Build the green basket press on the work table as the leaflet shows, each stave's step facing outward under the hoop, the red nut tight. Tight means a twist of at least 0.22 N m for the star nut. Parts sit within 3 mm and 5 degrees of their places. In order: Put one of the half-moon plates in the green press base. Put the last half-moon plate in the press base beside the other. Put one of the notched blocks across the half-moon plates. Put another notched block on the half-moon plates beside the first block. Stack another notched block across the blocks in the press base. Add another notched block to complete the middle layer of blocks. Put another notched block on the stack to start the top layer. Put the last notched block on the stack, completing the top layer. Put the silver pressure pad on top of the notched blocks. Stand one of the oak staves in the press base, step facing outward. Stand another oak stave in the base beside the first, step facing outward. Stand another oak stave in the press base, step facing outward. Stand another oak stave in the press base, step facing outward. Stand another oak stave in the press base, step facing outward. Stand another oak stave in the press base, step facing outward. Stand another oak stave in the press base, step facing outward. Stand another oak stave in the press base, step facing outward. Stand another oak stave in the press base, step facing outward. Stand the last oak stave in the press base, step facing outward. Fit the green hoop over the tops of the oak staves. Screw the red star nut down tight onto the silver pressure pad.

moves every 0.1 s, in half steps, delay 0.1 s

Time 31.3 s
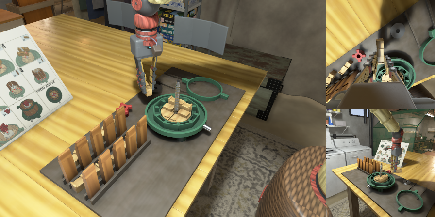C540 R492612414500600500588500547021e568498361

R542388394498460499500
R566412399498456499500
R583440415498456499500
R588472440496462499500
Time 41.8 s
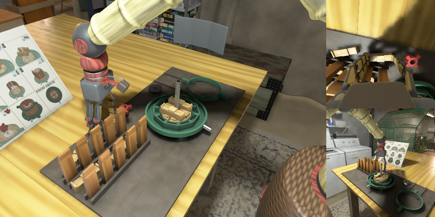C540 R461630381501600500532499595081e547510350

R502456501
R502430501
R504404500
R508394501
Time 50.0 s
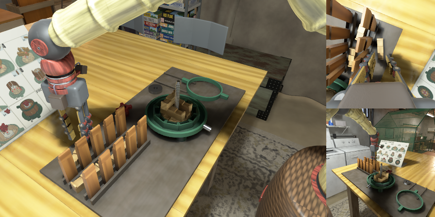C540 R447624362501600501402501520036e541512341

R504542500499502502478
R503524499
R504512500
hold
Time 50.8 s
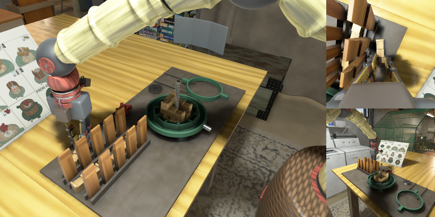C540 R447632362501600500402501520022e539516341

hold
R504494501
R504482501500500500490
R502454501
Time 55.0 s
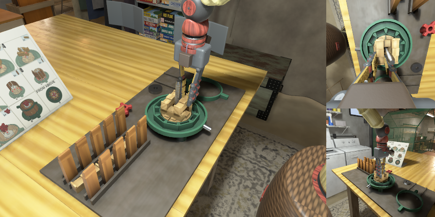C540 R525612396500600500416500555021e593484345

hold
R504502500
R504500500
hold
R505502498
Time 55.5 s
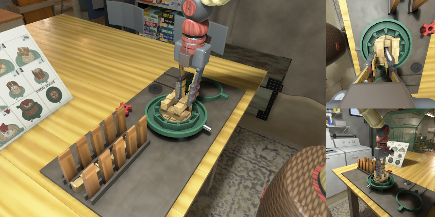C540 R525612396500600500416500555021e593484345

R505504498
R504504500
R502504501
hold
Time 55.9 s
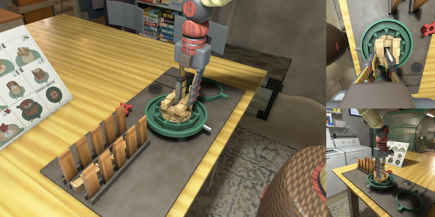C540 R525613395500600500416500555021e593484345

hold
hold
R504502501
R504506501500500500513
hold
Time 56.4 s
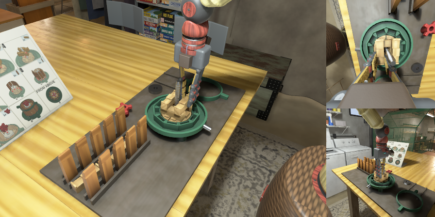C540 R525613396500600500416500555021e593484345

hold
hold
hold
hold
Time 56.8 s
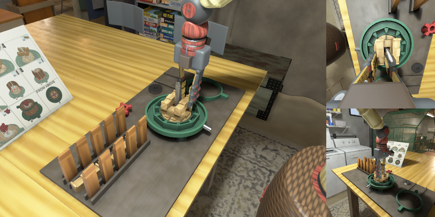C540 R525614396501600500416501555027e593484345

hold
hold
R503494499
R503482499
R502454501
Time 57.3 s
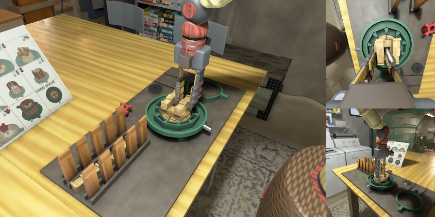C540 R525613396501600500416501555034e593484345

R504428501500500500540
R504408500500500500540
R503408497498498499540
R494430493498494499540
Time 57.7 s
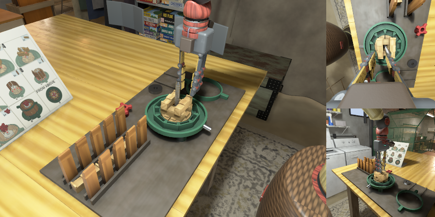C540 R525599396500600500416500555034e599480340

R481460484500488500540
R457484461501472498540
R433496441500458500540
R414502423498448499537
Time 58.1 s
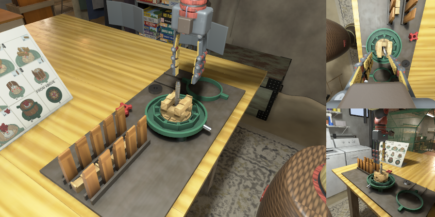C540 R520588391501600500411500545058e600479338

R407502414498442499500
R402502411499438502500
R402500411499438502500
R404500412499438502500
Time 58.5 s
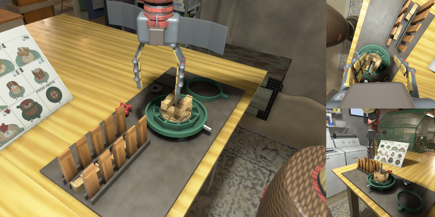C540 R499588374502600501400502504094e589481336

R402502411497438503500
R402506411497436503500
R403516414499438504500
R410544419499442502500
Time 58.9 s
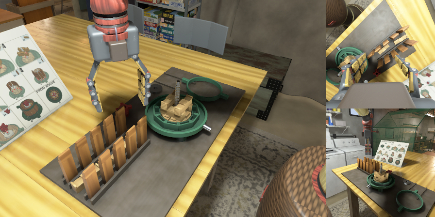C540 R477588354502600501409502458095e574486333

R419572427499450502500
R440598446497462503500
R461612463497474503500
R483608483499486504500
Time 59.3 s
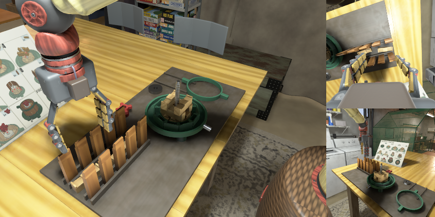C540 R459602338502600501431502427095e556497329

R496596494
R502574501
R506554502499500502500
R504532501
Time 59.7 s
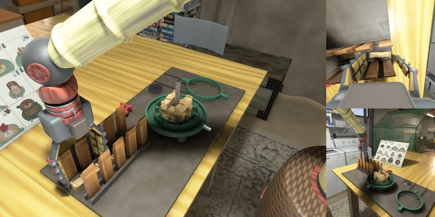C540 R456622336502600501436502423095e548505328

R504516500
hold
hold
R502500501
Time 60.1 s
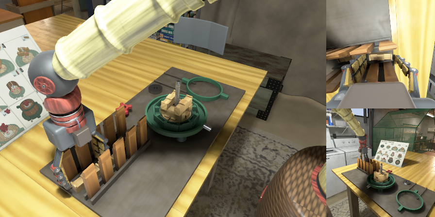C540 R457627336501600500436501423095e547506329

hold
R502502501
R502506501
R503512499499498502478
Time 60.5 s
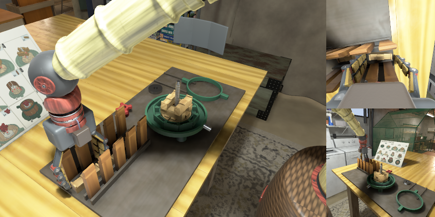C540 R456627336501600500436501423095e547506329

R504516500
R504514500
R502508501
hold
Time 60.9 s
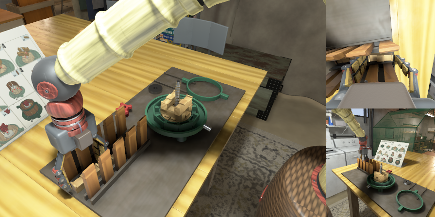C540 R456630336501600500437500422095e546507329

hold
R504500500
hold
hold
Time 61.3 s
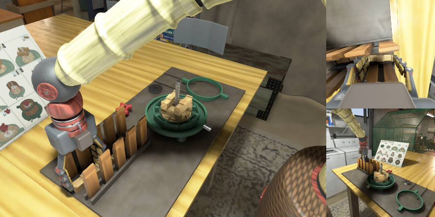C540 R456630336501600500437500422081e546507329

hold
R504494501500500500490
R504484501
R503458499
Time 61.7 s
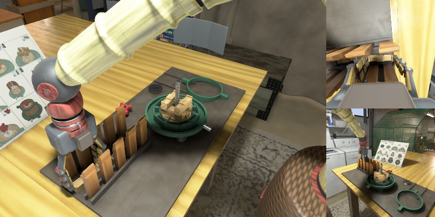C540 R456630336501600500437501422080e546507329

R503432499
R504408500
R507398503500502500500
R513398510500508500500
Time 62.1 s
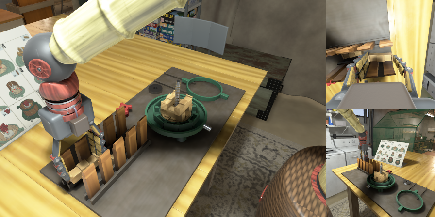C540 R456616336500600500437500422080e551502328

R524412520501516498500
R544442541499532497500
R566470561498546499500
R586488577500558500500
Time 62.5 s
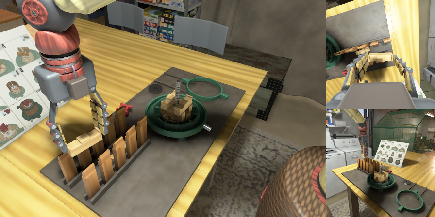C540 R461598341500600501427501432080e560494330

R593494584501566498500
R597500586501568498500
R595502587501568498500
R597502586501568498500
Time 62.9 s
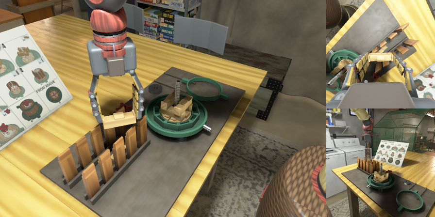C540 R480596358500600499404499473080e575487335

R595502587501568498500
R593502584501566496500
R587502580501562496500
R572500567503552499500
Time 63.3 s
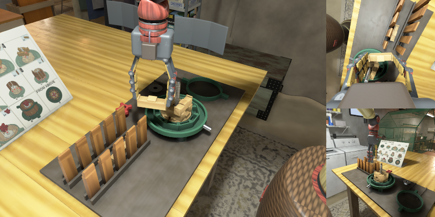C540 R500596377500600499403500524080e587483339

R555502550503540499500
R536502529501524498500
R519506516501512498500
R508520507
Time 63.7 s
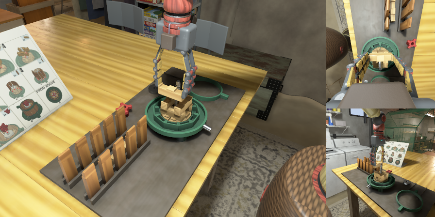C540 R512596388500600499415500552080e593481340

R504532501
R502530501
R504518501
hold
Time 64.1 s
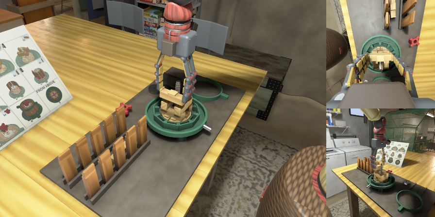C540 R513601389501600500416501554080e591483341

hold
R503500499
hold
hold
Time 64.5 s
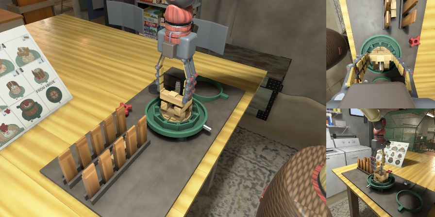C540 R513602389500600500416500554080e591483341

hold
hold
R506502502
R507504505
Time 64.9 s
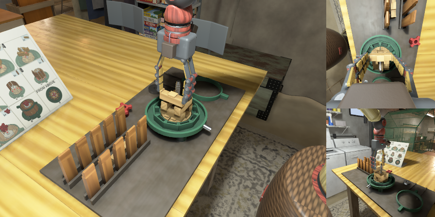C540 R513602389500600500416500554080e591483341

R506508507
R507510505
R506512502
R504510500
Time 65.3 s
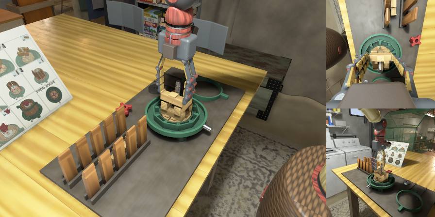C540 R514604390500600500416500554080e591483342

R503508499
hold
hold
hold
R504504500
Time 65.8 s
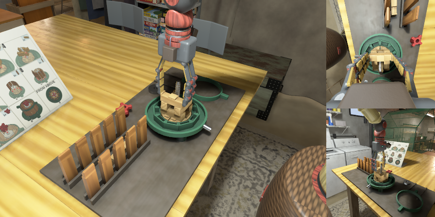C540 R514605390500600500416500554080e590483342

R504506500500500500513
hold
R502502501
hold
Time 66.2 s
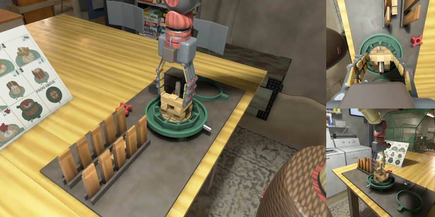C540 R514606390501600500416501554080e590484343

hold
hold
hold
hold
R504490500
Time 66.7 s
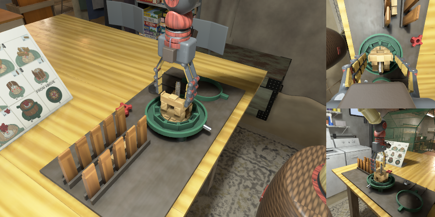C540 R514606390501600500416501554093e590484343

R503480499
R498474495500492500503
R488476487500480500503
R468486472500460500503
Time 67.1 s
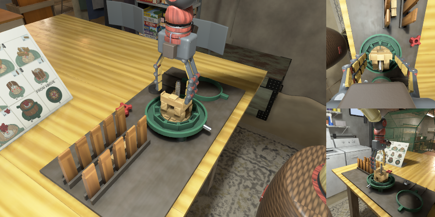C540 R513602389501600500414501552093e591483342

R452496459500440500503
R439502448500422500500
R431500440500412500500
R428500437499408502500
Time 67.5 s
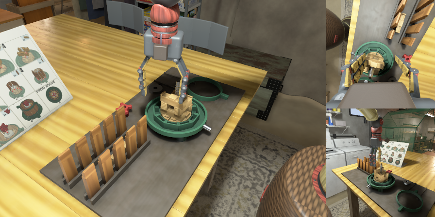C540 R503600381501600500401501511096e586484340

R428500437499406502500
R431500440499408502500
R434500444497414501500
R444500452497426501500
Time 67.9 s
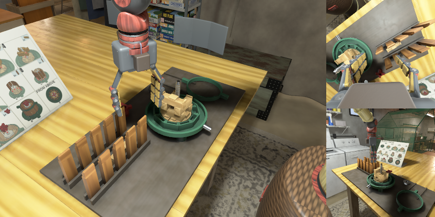C540 R487600367501600501417502444096e576487338

R457504461499442502500
R475510475499464502500
R489520489499482502500
R499536497499492502500
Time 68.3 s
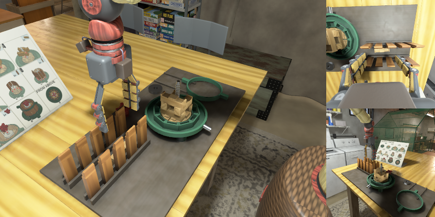C540 R477601359502600501448502415096e569490336

R502546501
R503536499
R503520499
hold
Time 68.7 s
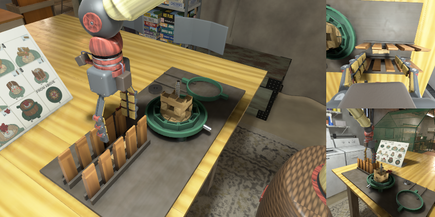C540 R475609358501600501453501412096e566493336

hold
hold
hold
R502506501499502502500
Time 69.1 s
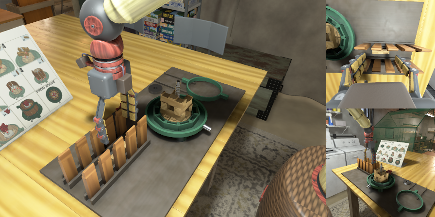C540 R476610358501600501453501412096e566493336

R502514501
R504530500500502500500
R504546500
R503560499
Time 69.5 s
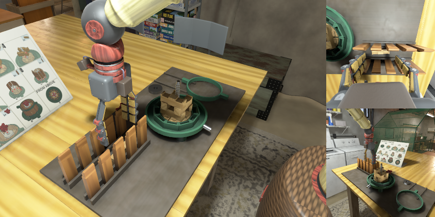C540 R475612358500600500452500412096e565494337

R502566501
R504558501
R504548500499500502477
R504530500
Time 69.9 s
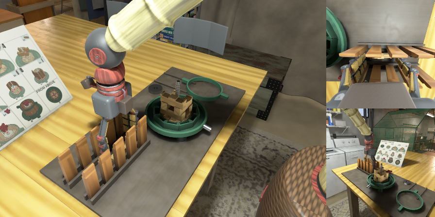C540 R475626358501600500452501412096e559498338

R504514501
R504504501
hold
hold
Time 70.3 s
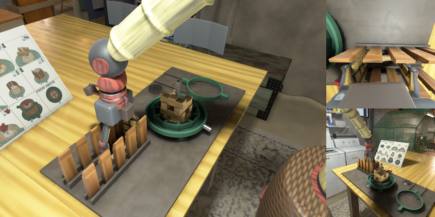C540 R476630358500600500452500413094e558500338

hold
hold
hold
R503494499
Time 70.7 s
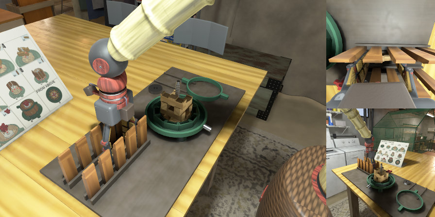C540 R476630358500600500452500412081e558500338

R503482499500500500490
R503452499
R504424500
R504398501
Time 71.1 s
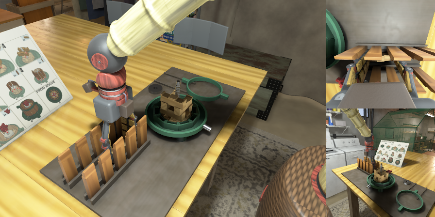C540 R475625358500600500452500413080e560498338

R507388503500504500500
R517382516501516498500
R532386528499530497500
R555398550498554499500
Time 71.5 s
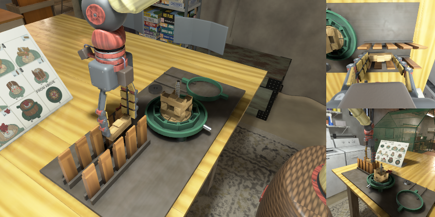C540 R477602359500600501447501415080e570490336

R577418572498576499500
R590450583500588500500
R595478587501594498500
R596496588501596496500
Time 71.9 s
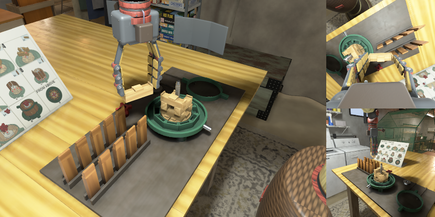C540 R489585370499600499416499445080e585482337

R595502587501596496500
R590504583501590498500
R583504574501580498500
R565514558501562498500
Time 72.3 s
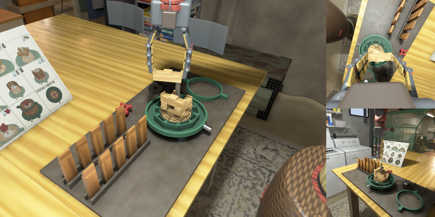C540 R511583391499600500402500521080e595480339

R544528541501544498500
R523554522501524496500
R512574509501510498500
R504572501
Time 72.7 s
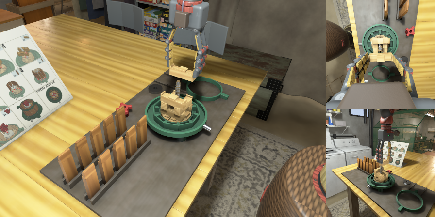C540 R521589400501600499415501553080e597480342

R504556500
R505536498502500501500
R504518500
hold
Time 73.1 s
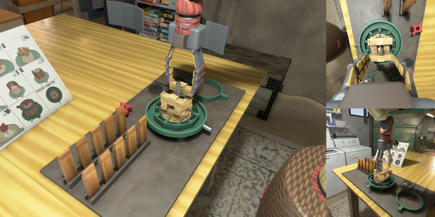C540 R521602400501600500416501554080e593483345

hold
R502502501
hold
hold
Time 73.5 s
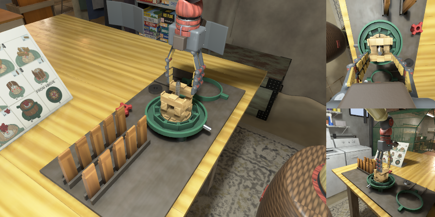C540 R521602400501600500416501554080e593483345

hold
R503502497
R500504494
R500508496
R501510498
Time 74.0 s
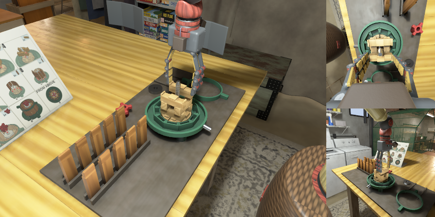C540 R520603400501600500416501554080e593483345

R503512499
R504512500
R504508500
hold
